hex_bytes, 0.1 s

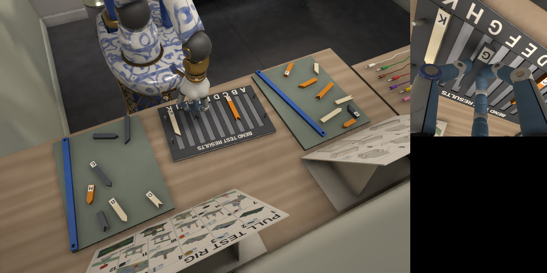R -18 686 508, -4 100 -1, 94 4 33, 9, tips 0 -18 146, 6 8 142, -5 8 142. Base. Camera 751, 2 87 50, 100 -3 0

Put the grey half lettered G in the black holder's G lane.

7F580885A8257F77FDFFF800800800800800800800800800800800800
